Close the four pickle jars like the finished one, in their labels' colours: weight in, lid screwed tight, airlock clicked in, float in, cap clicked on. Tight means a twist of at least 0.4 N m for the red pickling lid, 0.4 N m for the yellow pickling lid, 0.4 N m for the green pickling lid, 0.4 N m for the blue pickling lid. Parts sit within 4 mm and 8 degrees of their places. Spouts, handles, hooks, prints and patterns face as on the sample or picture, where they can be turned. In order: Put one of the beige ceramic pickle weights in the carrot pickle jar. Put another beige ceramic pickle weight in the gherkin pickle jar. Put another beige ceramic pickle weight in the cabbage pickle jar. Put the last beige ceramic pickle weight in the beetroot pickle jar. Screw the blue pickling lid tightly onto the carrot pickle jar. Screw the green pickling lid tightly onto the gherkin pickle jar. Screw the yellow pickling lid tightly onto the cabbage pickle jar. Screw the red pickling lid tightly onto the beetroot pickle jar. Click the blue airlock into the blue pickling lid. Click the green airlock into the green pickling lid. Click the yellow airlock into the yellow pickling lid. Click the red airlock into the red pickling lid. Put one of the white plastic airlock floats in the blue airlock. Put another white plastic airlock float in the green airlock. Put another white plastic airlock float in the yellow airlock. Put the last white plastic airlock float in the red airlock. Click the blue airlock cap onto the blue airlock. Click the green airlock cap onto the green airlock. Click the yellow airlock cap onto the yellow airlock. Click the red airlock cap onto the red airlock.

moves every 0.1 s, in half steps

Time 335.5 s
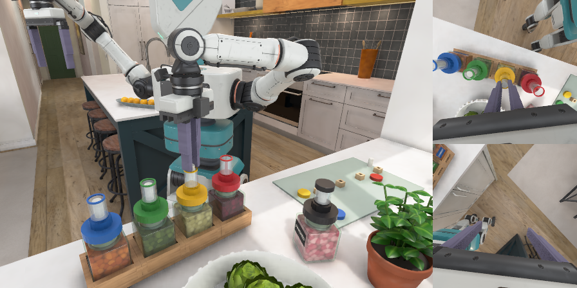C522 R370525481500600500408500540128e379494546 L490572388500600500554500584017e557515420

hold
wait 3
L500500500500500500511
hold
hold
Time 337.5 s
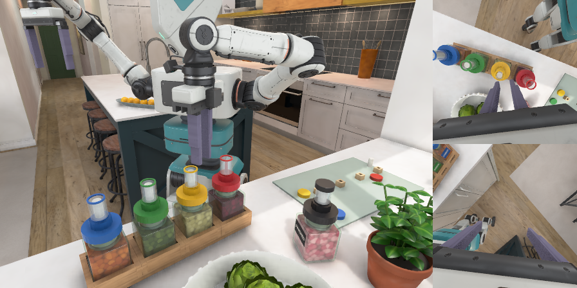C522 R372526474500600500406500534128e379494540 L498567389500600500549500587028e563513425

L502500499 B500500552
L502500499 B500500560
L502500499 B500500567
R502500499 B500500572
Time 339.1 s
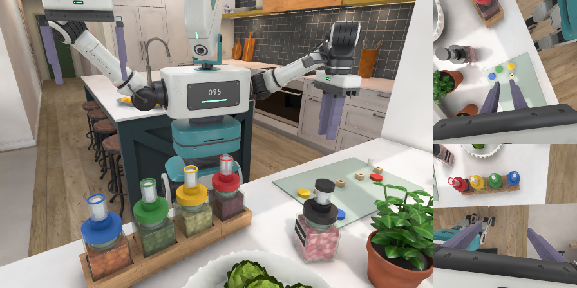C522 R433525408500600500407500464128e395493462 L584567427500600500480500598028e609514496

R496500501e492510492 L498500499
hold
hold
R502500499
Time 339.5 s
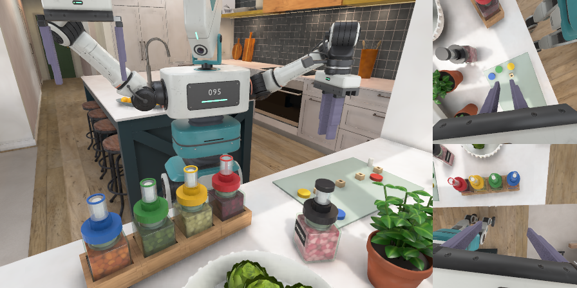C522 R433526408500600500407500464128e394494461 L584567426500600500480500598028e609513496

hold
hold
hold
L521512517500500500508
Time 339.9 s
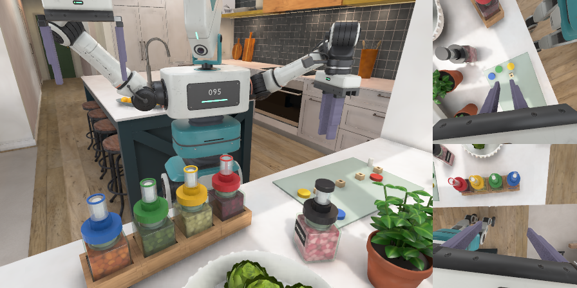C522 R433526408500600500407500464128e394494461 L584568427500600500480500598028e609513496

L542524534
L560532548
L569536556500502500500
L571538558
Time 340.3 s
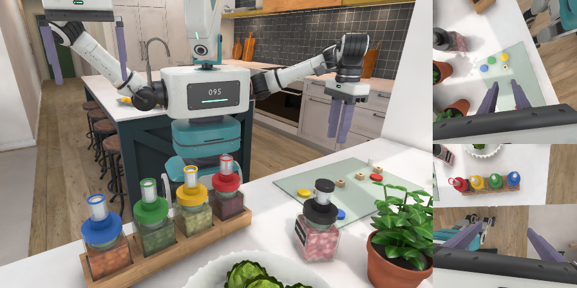C522 R433525408500600500407500464128e394494461 L598575438500600500480500598036e617519507

L571538558
L572538560502502499500
L572538560
L571538558500502500500e519536565
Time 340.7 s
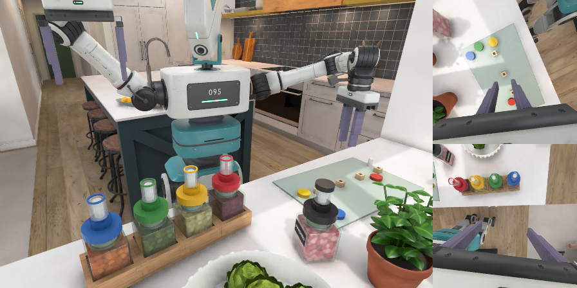C522 R433525408500600500407500464128e394494461 L612583449500600500481500598036e624528522

L571540558e514536562
L571538558e510536561
L571538558502502499500
L573538557
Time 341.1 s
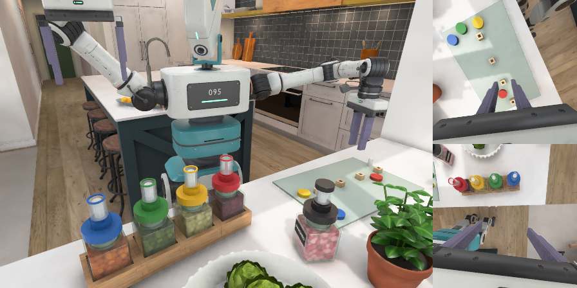C522 R433525408500600500407500464128e394494461 L630592463499600500483500599036e627536536

L573540559
L572538560
L571538558499502498500
L569538556
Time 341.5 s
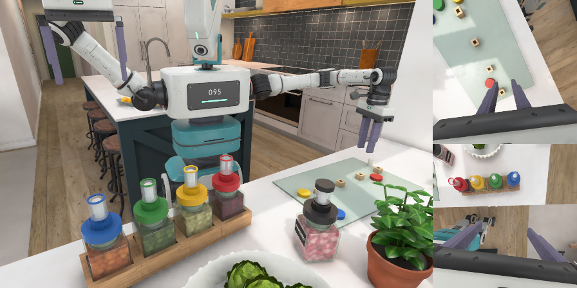C522 R433525408500600500407500464128e394494461 L644600475500600500484500599036e627545547

L566534553
L552526542
L537520530
L519510516
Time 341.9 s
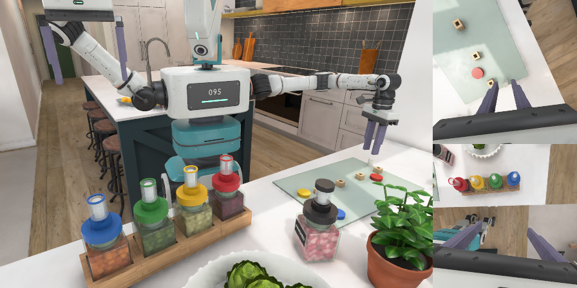C522 R433525408500600500407500464128e394494461 L656607485500600500484500599036e626549552

hold
hold
L499500498
L501502498
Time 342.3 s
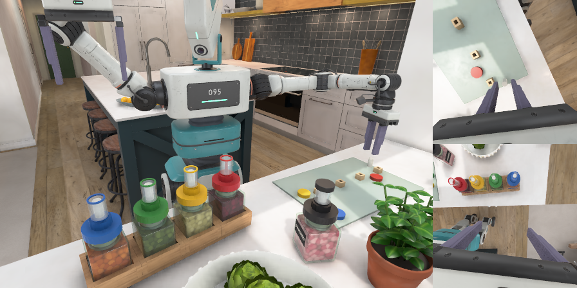C522 R433525408500600500407500464128e394494461 L657607485500600500484500599036e626550553

L508518500
L515532500
L513534501
L506530500
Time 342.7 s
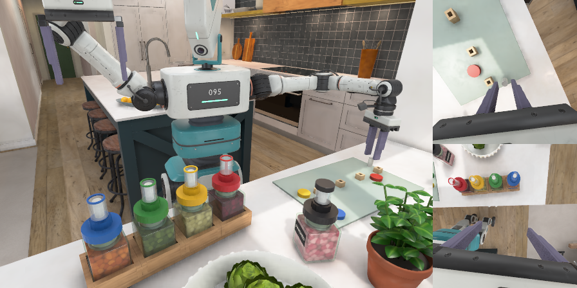C522 R433525408500600500407500464128e394494461 L659613485500600500484500599036e626550552

L502520499
L502512499
hold
L500502500
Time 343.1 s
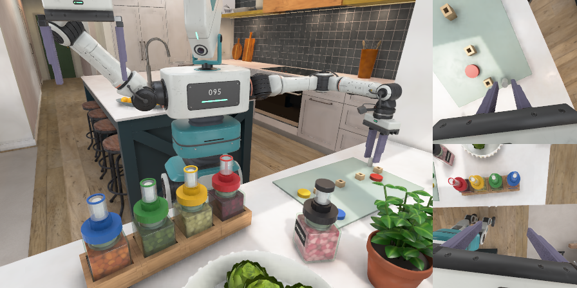C522 R433525408500600500407500464128e394494461 L659615485500600500484500599036e626550552

L500500500500500500476
hold
hold
hold
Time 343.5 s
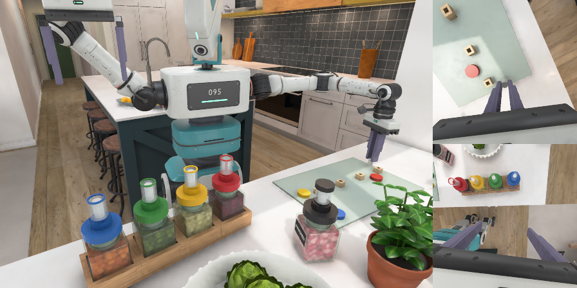C522 R433525408500600500407500464128e394494461 L659615485500600500484500599017e626550552

hold
hold
L500500500500500500493
L500500500500500500504
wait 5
L496470499
L488442493
L458440476
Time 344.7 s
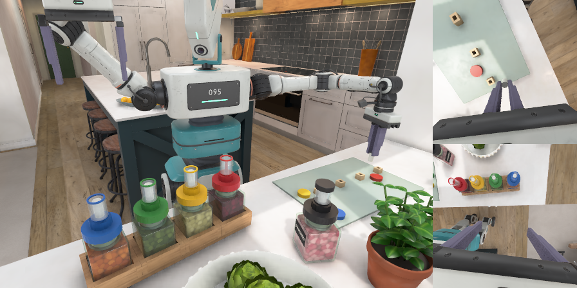C522 R433525408500600500407500464128e394494461 L658609484500600500484500599017e626549552

L427452459
L411460451
L408466448e504470468
L408468448501502502500e504466468
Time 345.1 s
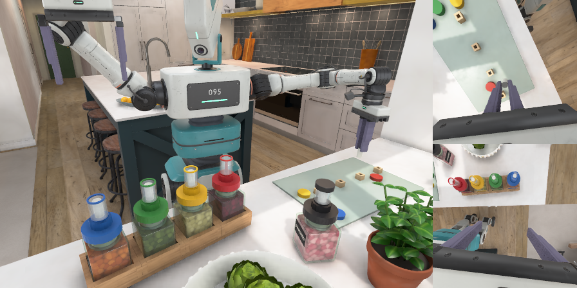C522 R433525408500600500407500464128e394494461 L638599473501600500484500599017e627545547

L408466450501504502500e503464458
L408468450501506502500e502464452
L408468448499506502500e499460449
L408468448499506502500e496460445
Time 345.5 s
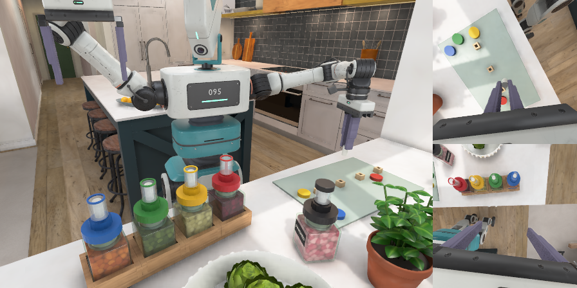C522 R433525408500600500407500464128e394494461 L620592463501600500488500599017e627537537

L408466450499506502500e491456440
L408468450501506502500
L408466450500508500500
L408468448498508501500
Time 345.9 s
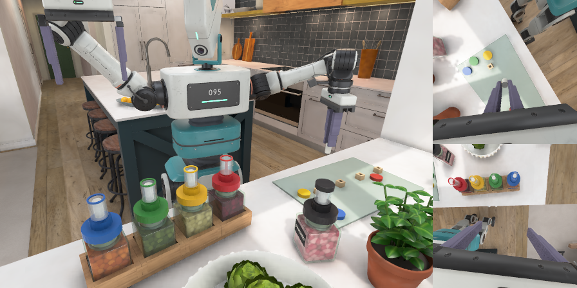C522 R433525408500600500407500464128e394494461 L599585452501600501493499600017e624527522

L408468448499508502500
L410468449501508502500e463456429
L410466449501508502500e456456429
L408466448498508501500e451462430
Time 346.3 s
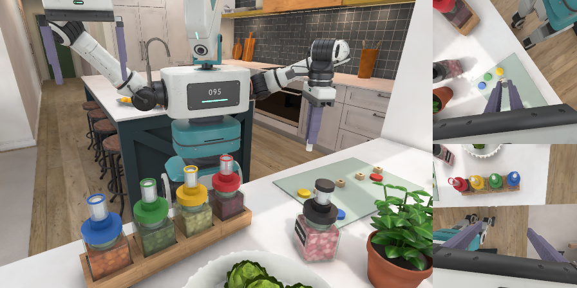C522 R433525408500600500407500464128e394494461 L579578441501600501499499600017e615517505

L408468450498508501500e447468431
L410466449499508502500e441470433
L410466449499506502500
L408468450498506501500
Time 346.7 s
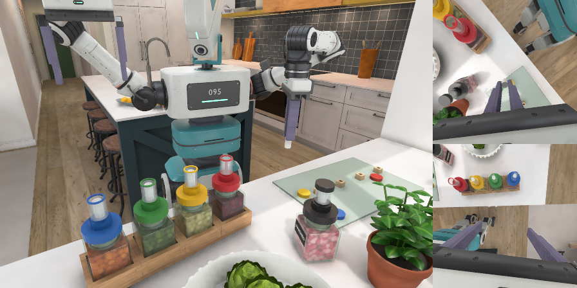C522 R433525408500600500407500464128e394494461 L555569428500600500505500600017e602510490

L408468450500506500500
L410468449500506500500
L413470451498506501500
L425474458498506501500
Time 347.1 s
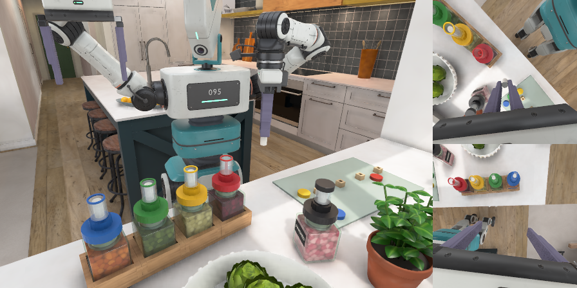C522 R433526408500600500407500464128e394494461 L538563419500600501509499600017e583507477

L442478468
L468488481
hold
hold
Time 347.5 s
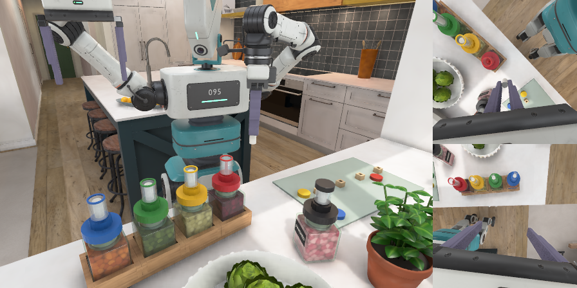C522 R433525408500600500407500464128e394494461 L530560414500600500511500599017e574507473

hold
B500500499
B500500490
L500500500 B500500473
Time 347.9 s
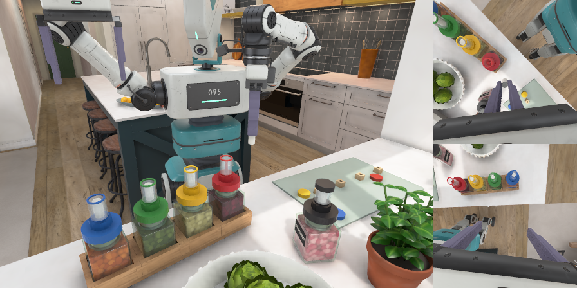C522 R431525409500600500406500466128e393494462 L528560414500600500513500599017e574507472

R496500501e505492511 L498500499500502500500 B500500456
L496500499 B500500445
L496500501 B500500441
B500500444
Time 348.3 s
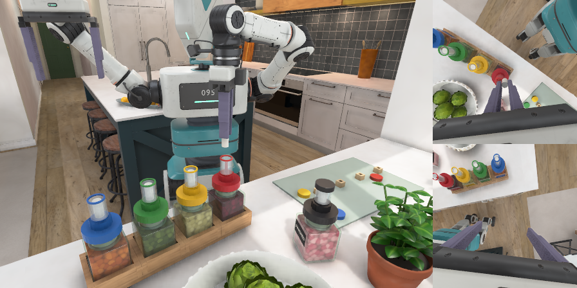C522 R412526421500600500402500482128e386493479 L508560409500600500530500595017e565507459

B500500454
B500500469
B500500487
R504500499e493508489 L504500499
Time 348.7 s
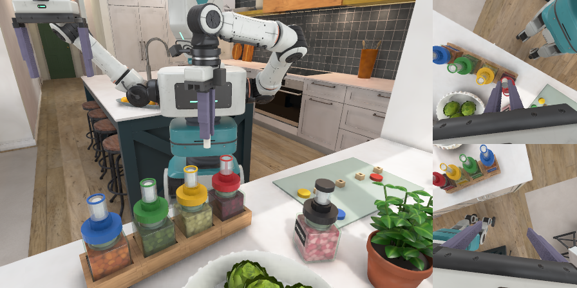C522 R404525428500600500400500490128e382493490 L499560408500600500538500593017e558507452

hold
L502500499
hold
hold
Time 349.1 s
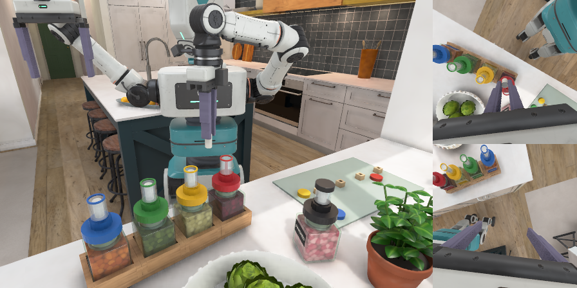C522 R405526427500600500400500490128e381494489 L500560408500600500537500593017e559507452

hold
L528502488
L555504479
L556516479
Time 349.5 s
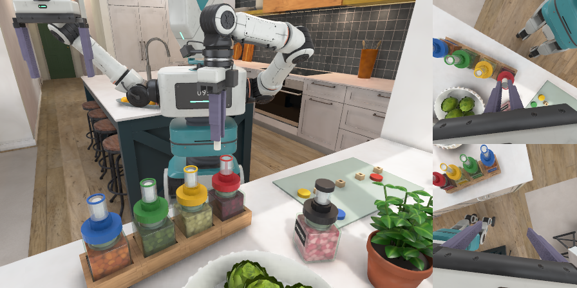C522 R405526427500600500400500490128e381494489 L507561405500600500537500593017e563507453

L543526484
L521530492
L505528497
L500526500
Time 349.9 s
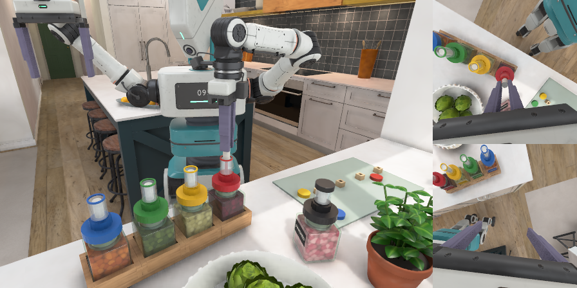C522 R405526427500600500400500490128e381494489 L512567403500600500537500593017e568510452

L500524500
L500526500
L500524500
L500514500
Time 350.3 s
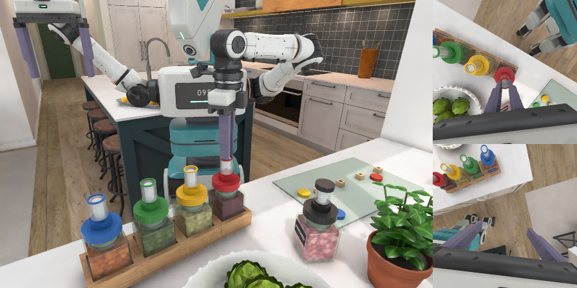C522 R405526427500600500400500490128e381494489 L511572403500600500537500593017e569512451

L500504500
hold
hold
L500500500500500500511
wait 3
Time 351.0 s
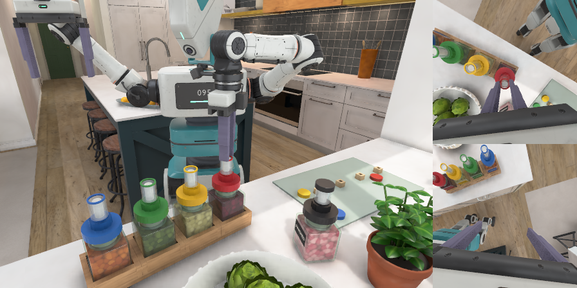C522 R405526427500600500400500490128e381494489 L511573403500600500537500593028e569512451

hold
hold
L504490499
L508474500
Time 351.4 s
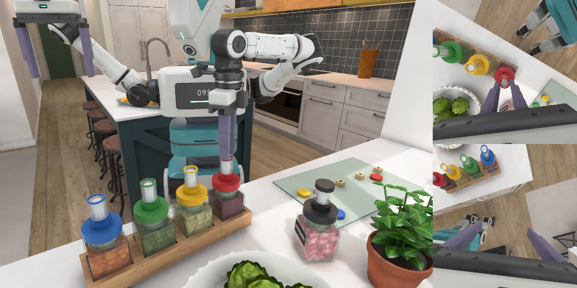C522 R405526427500600500400500490128e381494489 L512571403500600500537500593028e569512451

L525470502
L553480505
L574492505
L580498504
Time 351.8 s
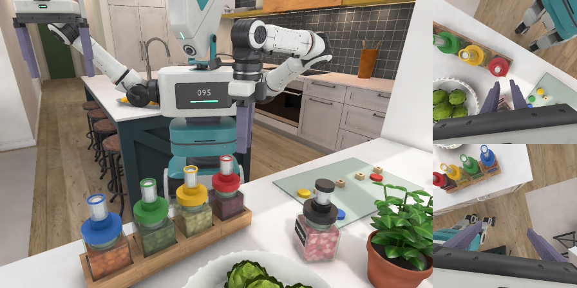C522 R405526427500600500400500490128e381494489 L524567404500600500537500593028e577511454

L578500504500510500528
L578500504500526500500
L578500506500544500500
L578502506499560498500
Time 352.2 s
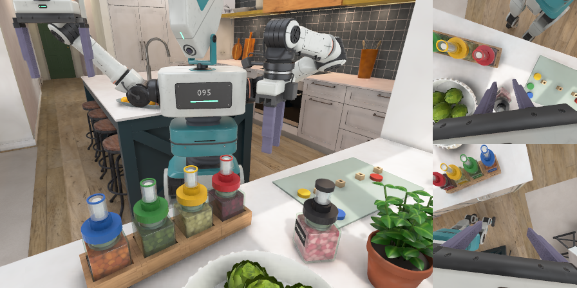C522 R405526427500600500400500490128e381494489 L542567405499600500559501581054e590514459

L578500504499572498500
L578500504502580499500e542518524
L578500504500588500500
L578500504499594498500
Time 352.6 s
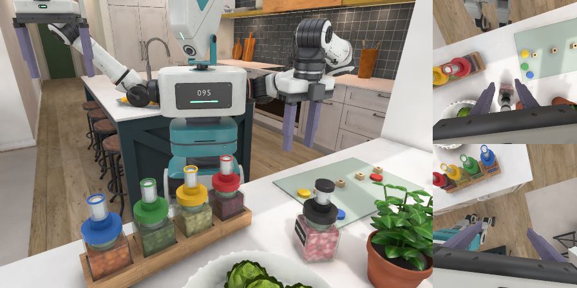C522 R405526427500600500400500490128e381495489 L557567406499600500592501538056e600519465

L578500506499598498500
L578500504500602500500
L578500504500606500500
L578502506499608498500e527516524
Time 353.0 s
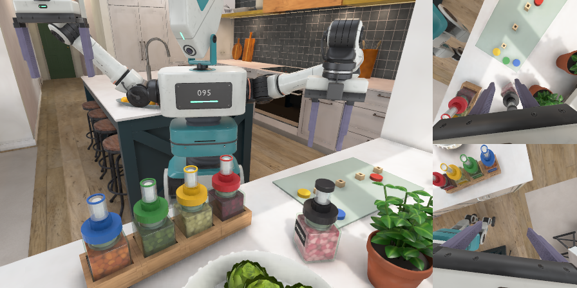C522 R405526427500600500400500490128e381494489 L574567407500600500593500463056e608524469

L578502504499608498500e526514526
L578502504500608500500e522516521
L565520504500608500500e520512522
L546548500500606500500e518514520
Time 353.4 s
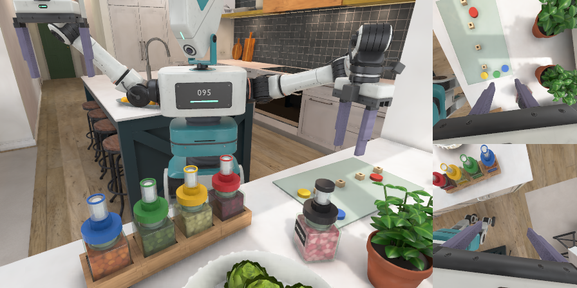C522 R405526427500600500400500490128e381494489 L592571407499600500526500404056e613528475

L526566497499602498500e516522514
L511574495499598498500
L503578495500592500500
L501578496500586500500
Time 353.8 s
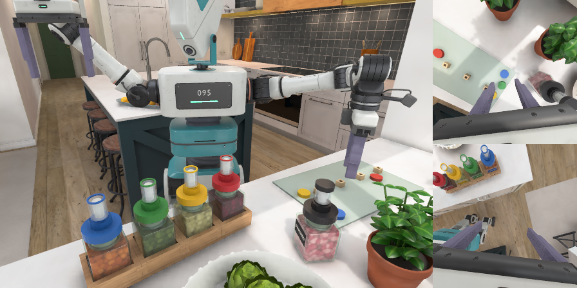C522 R405526427500600500400500490128e381494489 L594588407500600500455500410056e616534477

L503578495498578501500
L503578495498568501500
L503574497500554500500
L503568497500534500500
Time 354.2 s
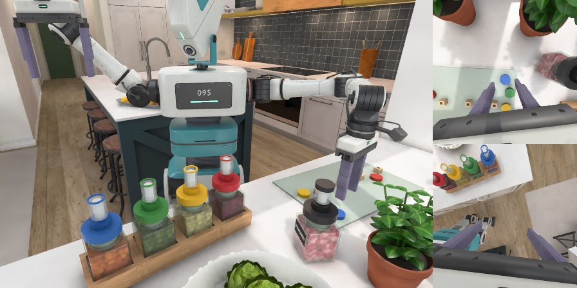C522 R405526427500600500400500490128e381494489 L595604406500600500420500440056e618541477

L501556496500518500500
L501542498
L501526498
hold
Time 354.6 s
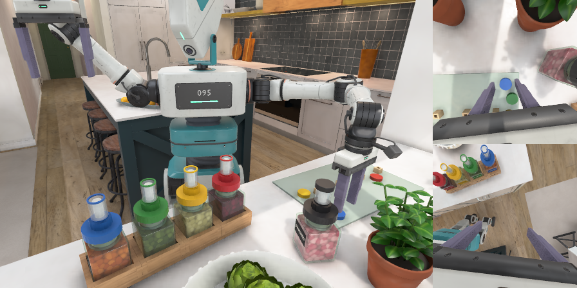C522 R405526427500600500400500490128e381494489 L595613405500600500417500445056e618545477

hold
hold
hold
Re497490505 L494518508e504498507
L488536516
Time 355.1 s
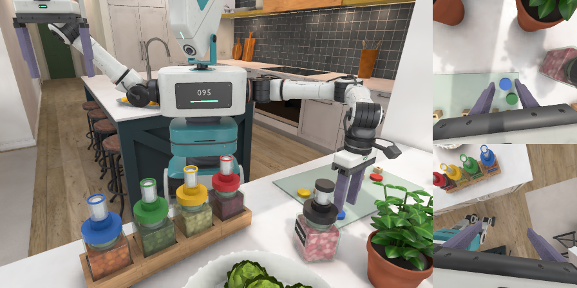C522 R405525427500600500400500490128e381494489 L595614406500600500417500444056e619545477

L491540515
L498534507
L499524502
L498514501
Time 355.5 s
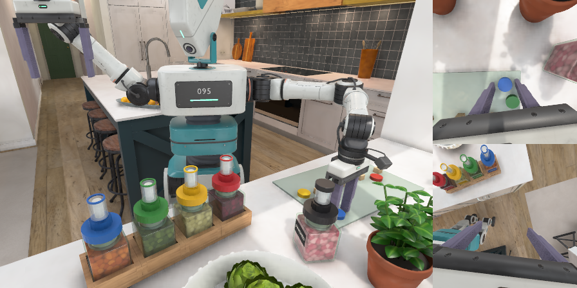C522 R405526427500600500400500490128e381493489 L594621408500600500417500444056e619547478

L500506500
hold
hold
L500500500500500500477
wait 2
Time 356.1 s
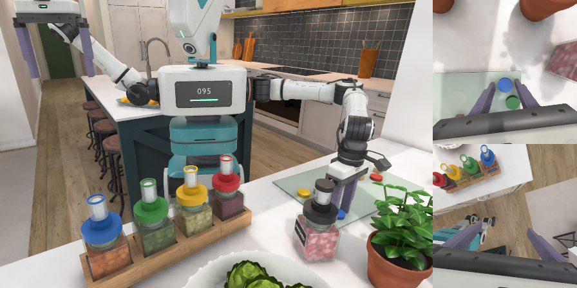C522 R405526427500600500400500490128e381493489 L594622408500600500417500444056e619547478

hold
hold
hold
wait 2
L500474500500500500490
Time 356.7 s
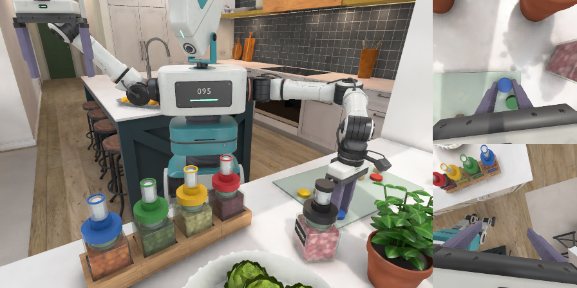C522 R405526427500600500400500490128e381493489 L594622408500600500417500444041e619547478

L498446501
L491424498500490500500
L487410497500478500500
L482404496500462500500
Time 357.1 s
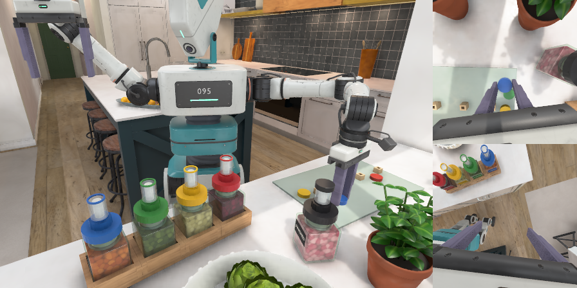C522 R405526427500600500400500490128e381493489 L592606407500600500422500438040e619542478

L480404495500448500500e486458487
L480404495502438499500
L480404495502430499500
L480406495500428500500
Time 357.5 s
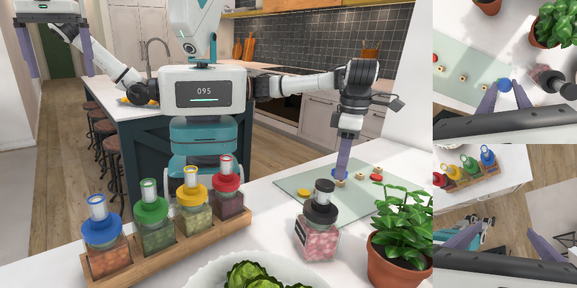C522 R405526427500600500400500490128e381493489 L588585406500600500458500409040e615533474

L478410493500428500500
L462424489500430500500
L445444486500434500500
L441470487500444500500e469472477
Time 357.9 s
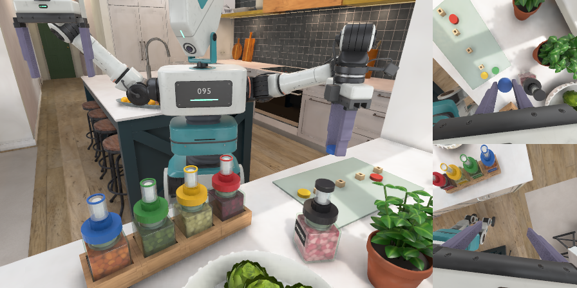C522 R405526427500600500400500490128e381493489 L579568404500600500510500400040e609525469

L447492489500454500500e475480482
L469500492500474500500
hold
L500500500499498502500
